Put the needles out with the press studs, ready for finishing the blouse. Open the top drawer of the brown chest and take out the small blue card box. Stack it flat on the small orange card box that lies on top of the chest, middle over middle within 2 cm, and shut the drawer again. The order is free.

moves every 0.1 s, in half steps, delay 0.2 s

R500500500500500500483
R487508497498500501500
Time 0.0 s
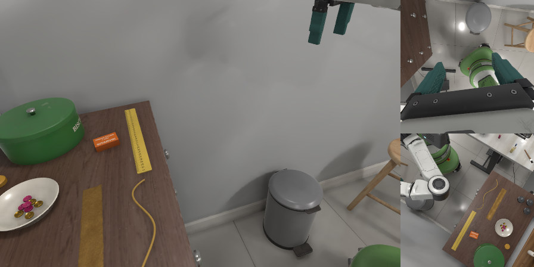C536 R580549411501600504583497555094e511502365

R469520494497502505500
R447536493495504509500
R427550491493506514500
R414558488493506514500e496522433
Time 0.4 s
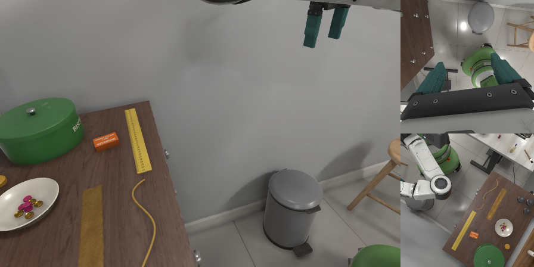C536 R576552410499600503584500555086e510504362

R410560487493506516500e500486432
R410560487493508516500e504484442
R409558488493508516500e504502452
R409560488492506515500e502510456
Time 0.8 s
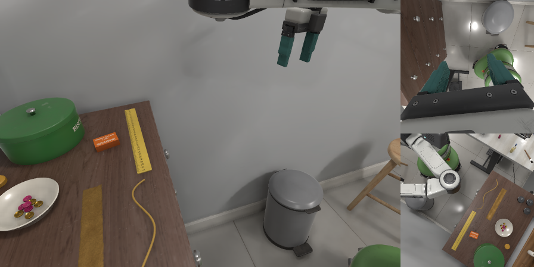C536 R558564407488599497586512550077e509507350

R409560488492506515500
R410558489493506516500
R412558488493508516500
R412558488493508516500e502528477
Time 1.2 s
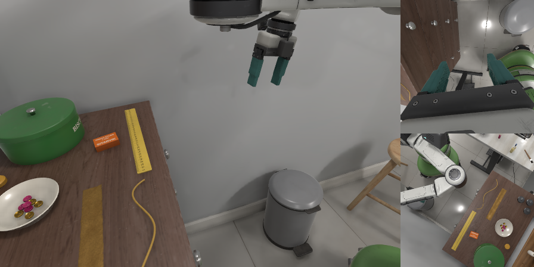C536 R538577405477597492586524545077e510508340

R410558489493506516500
R410558489493506516500
R412558488492508515500e499502498
R412558488492508515500e498500504
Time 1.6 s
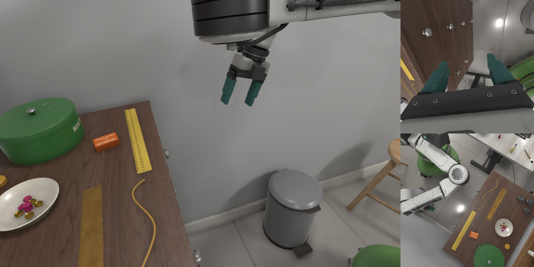C536 R519590402466593488585536539077e511513335

R410558489493506516500e498508507
R411558491493506516500e498518510
R413558490494506515500e500526506
R420552492493506514500
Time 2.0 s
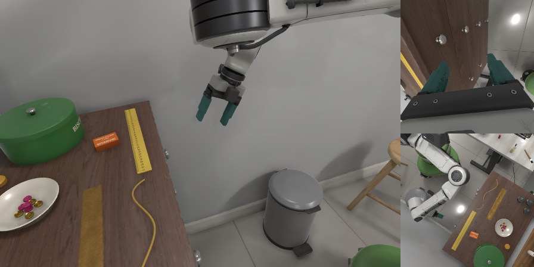C536 R500603400455588484582548532077e510514336

R430544491495506512500
R448536497496506511500
R463524497498504507500
R482512500
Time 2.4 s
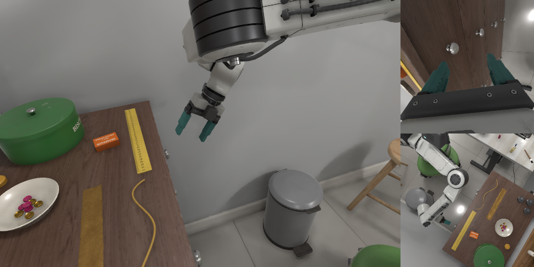C536 R483613397446582482578557526077e510520338

R492504499
hold
hold
hold
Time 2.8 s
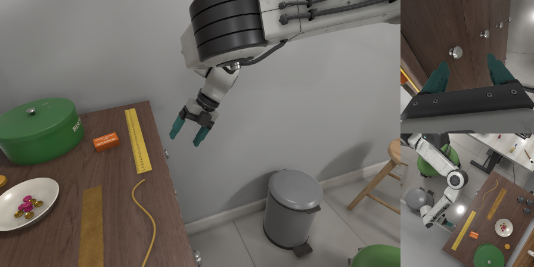C536 R480616397444581483577558524077e510522339

hold
R489510496
R476524494
R468534490
R467536491
R472534492
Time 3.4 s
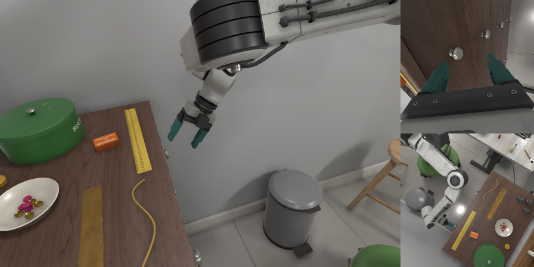C536 R477618396444581483577559524077e511523339

R479528494
R485522494
R489518496
R504520502
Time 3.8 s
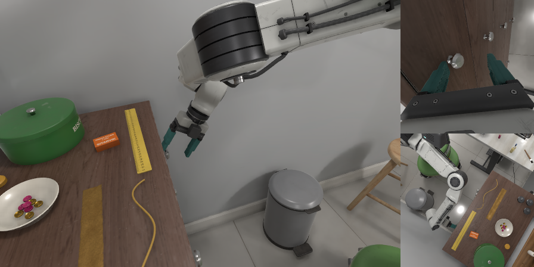C536 R471626395444581483577558524077e511528339

R522520508
R536514512
R557514518500500497500
R579514522
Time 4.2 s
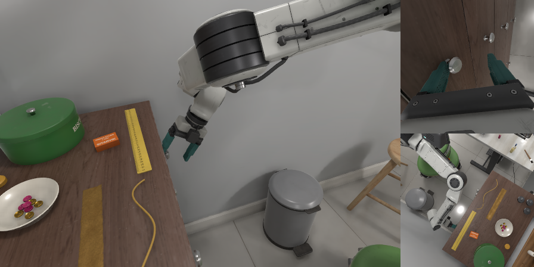C536 R470629394443580482577560524079e511530340

R591514528
R606514533
R616514536
R624514539502502493507
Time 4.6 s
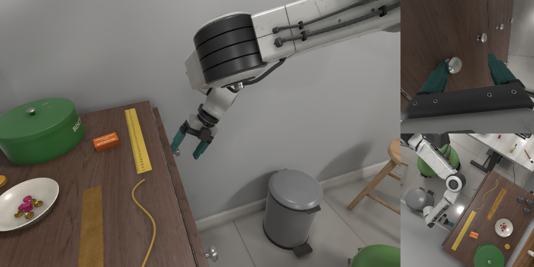C536 R480629398442579482575561524080e511532343

R626514538
R627514539
R626512538
R624512539
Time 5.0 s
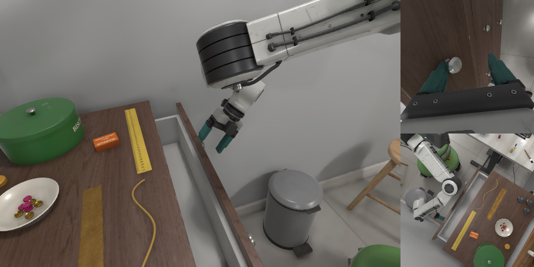C536 R501629404441578481574562524080e512536351

R623512538
R622512539
R617512537
R605512532
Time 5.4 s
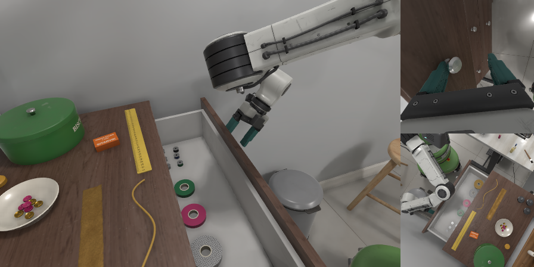C536 R523629411441578481574562525080e515544363

R588512528e523516564
R571512522e517494567
R558512519e515488558
R548512514e515500537
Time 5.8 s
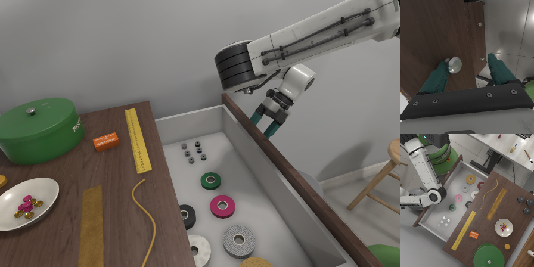C536 R542629417441578481575562524080e520550377

R540512513e512508521
R531512508
hold
hold
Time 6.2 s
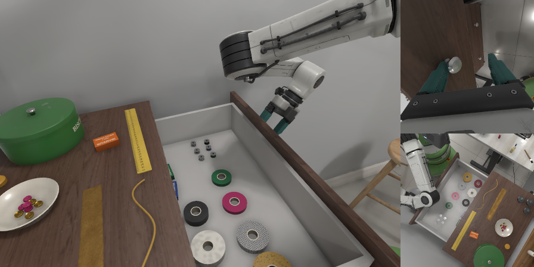C536 R549629419441578481575562524080e523548386

R507500502502502496500e496486508
R500484500500500500500e494460524
R512454505501498502500e499434548
R526424509505494503500e506412566
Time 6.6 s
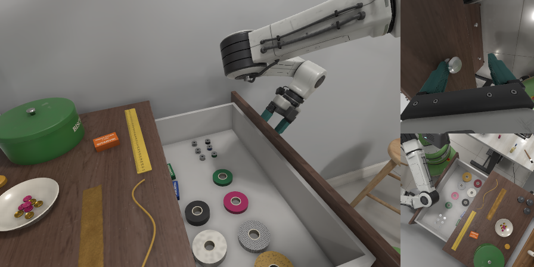C536 R549629419441579481575562524079e523547387

R521406506512486505500e505390561
R507398502518480506500e501380541
R500394500521476506500e500382521
R500396500522476508500
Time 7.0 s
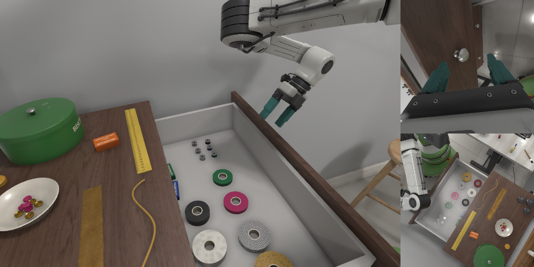C536 R553616421440578482572562531077e523530399

R489414491523476509500e500402497
R471436478523474509500e493408480
R449460464523474509500e479436450
R433488452523474509500e463468424
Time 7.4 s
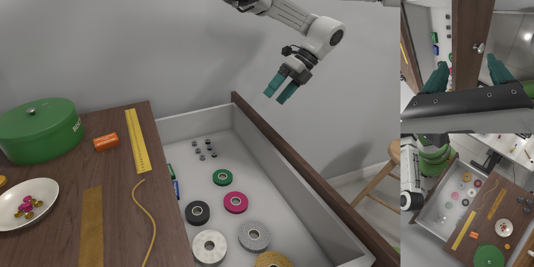C536 R552595420439578485562559552077e523508401

R423508442523474509500
R417514439523476509500
R417518439524476506500e466504388
R417520439524476506500e472504385
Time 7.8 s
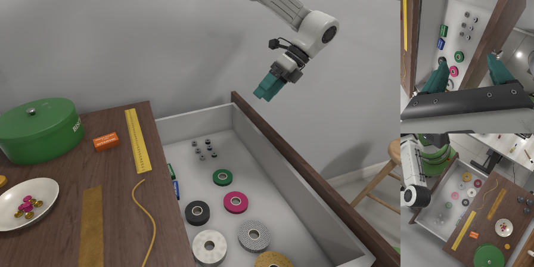C536 R539590411437576487546551573077e517498387

R419520438523476509500e480504392
R419522438523476509500e488502395
R420528439525474508500e494508400
R420534439525474508500
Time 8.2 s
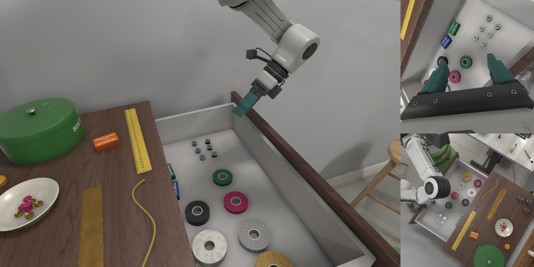C536 R522595398435575488529539587077e511498363

R426540440523476509500
R427546441523476509500e504518434
R431550443525476508500e504502468
R435552445523476509500e500496494
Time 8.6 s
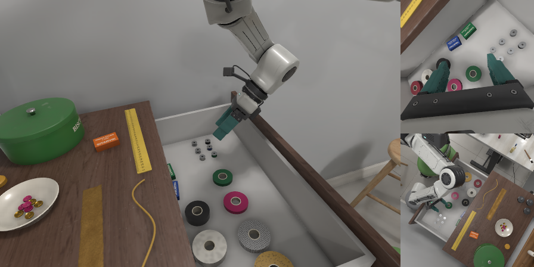C536 R505602385432573489510524597077e510501342

R443550451521478509500e498506501
R454544460518482506500e498512501
R468532472513486503500e499510496
R482520481507492502500
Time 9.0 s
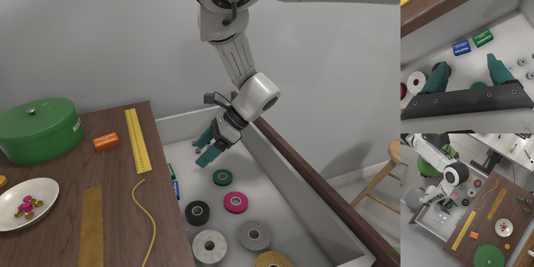C536 R491613373429570489492507599077e511502339

R491510489504496502500
hold
hold
hold
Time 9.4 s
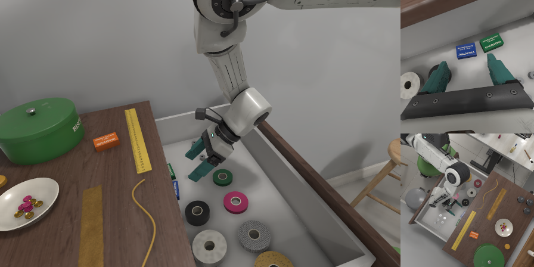C536 R486618368429569489485500599077e511505337

hold
hold
R486514496500500500494
R469532492
R454550486
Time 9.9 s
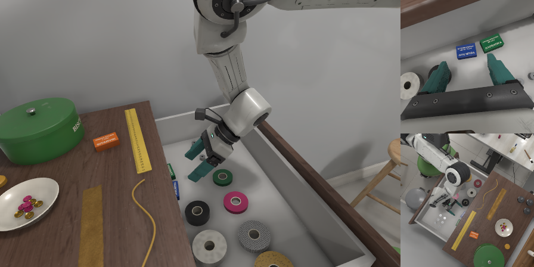C536 R486618368429569489485500599077e511505337

R449556486
R451554489
R458548491e509558461
R471536493500500500500e513556453
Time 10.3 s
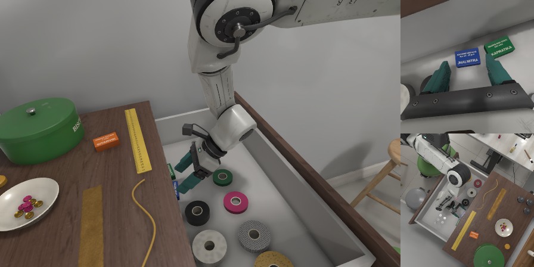C536 R476629366429569489484500599071e510512336

R481526493e510538468
R490510501e505520491
hold
hold
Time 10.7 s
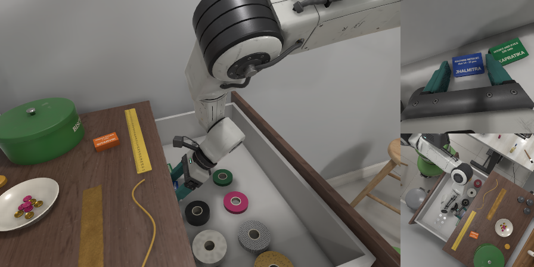C536 R470636364429570489484500599071e512522330

hold
R500500500500500500485
hold
hold
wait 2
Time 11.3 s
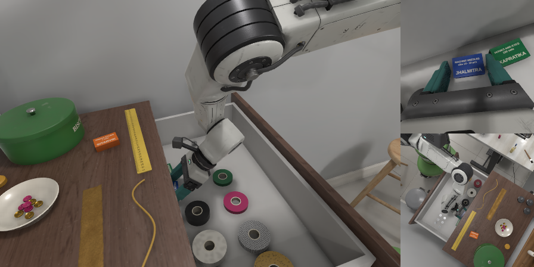C536 R470636364429569489484500599071e512523329

hold
hold
Re510516471
Re522538442
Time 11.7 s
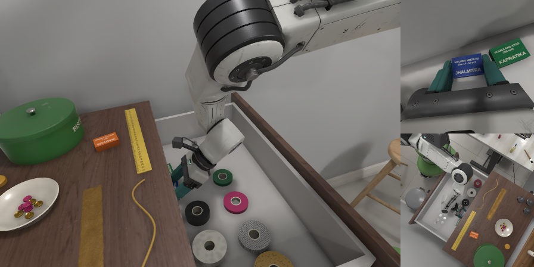C536 R470636364429569489484500599059e512523329

Re532550429
Re536552434
Re539556441
Re543560446
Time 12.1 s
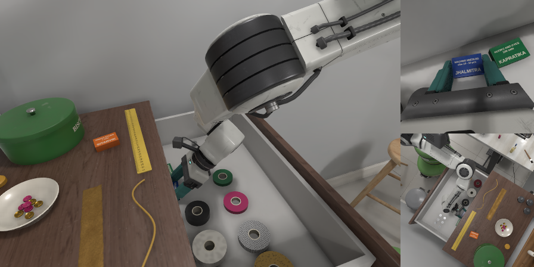C536 R470636364429570488484500599059e516529320

R500498500e545560451
R508484504e541544455
R518464506e524512467
R533442511500498500500
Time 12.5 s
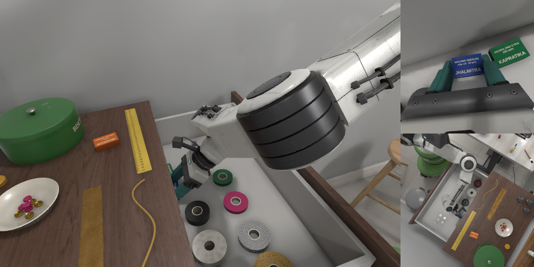C536 R470636364429570488484500599059e525541308

R543426516500494500500
R546416521500490500500
R545412522500488500500
R532406520498488501500
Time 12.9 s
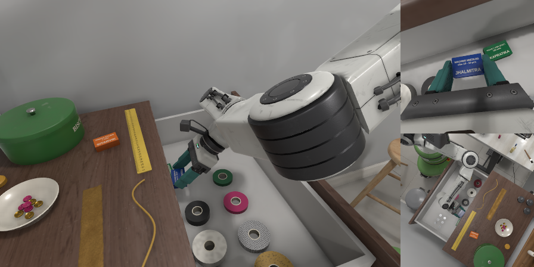C536 R477623367430570487482500598059e528540303

R516402516498488501500
R501400510500486500500
R492400506500486500500
R482400507500488500500e490464506
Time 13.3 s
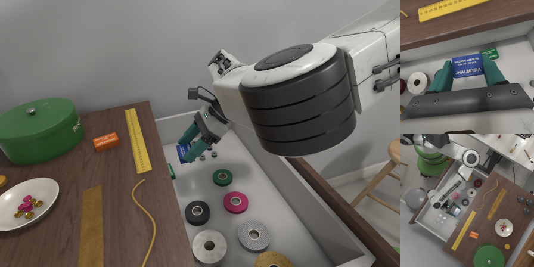C536 R483603371431569480473500596059e525533304

R473404512500488500500e492486512
R452430517500486500500e485494526
R428460526500484500500e475494545
R412486532500486500500e469488560
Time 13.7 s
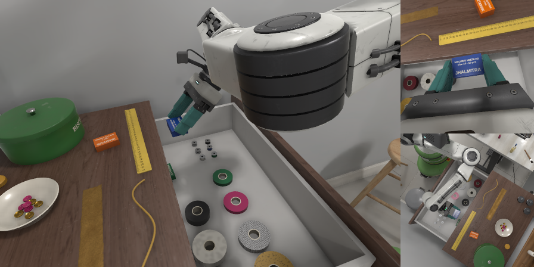C536 R479582373433570474464500593059e522526306

R409500535500488500500e470490564
R416506531500490503500e476500559
R431508527500492503500e481502552
R449508520501494502500
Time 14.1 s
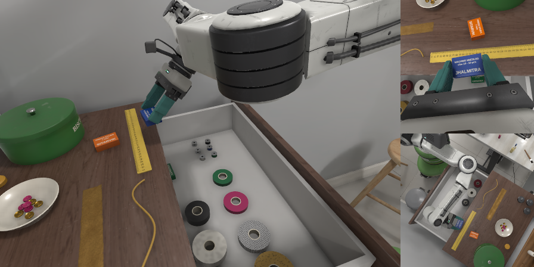C536 R460580379437570467455501589059e516524317

R463504512501496502500
R481502505
hold
hold
